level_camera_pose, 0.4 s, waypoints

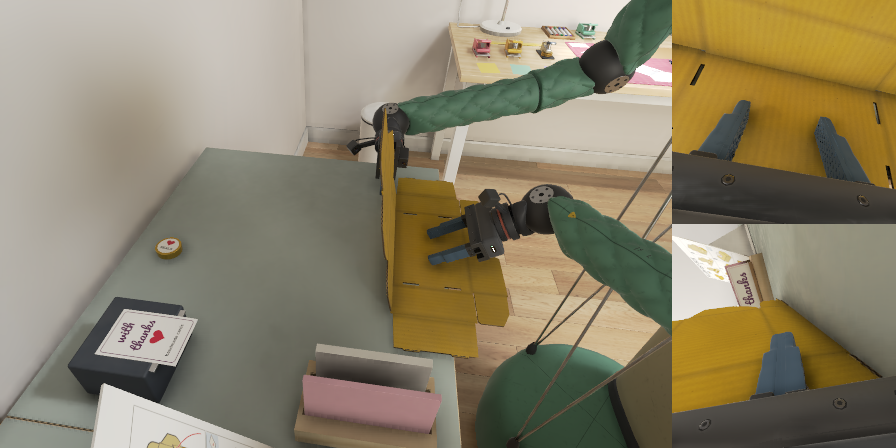R 114 516 712, -13 26 -96, 3 97 26, 0. L 205 561 589, -83 54 11, 14 0 99, 64. Base. Camera 1328, 1 65 76, 100 -2 0
R529629428487526404503597526000 L551640397417554511514500599064 B500500500

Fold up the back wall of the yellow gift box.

R539630427489544411505590543000 L551642397418556511514500599064
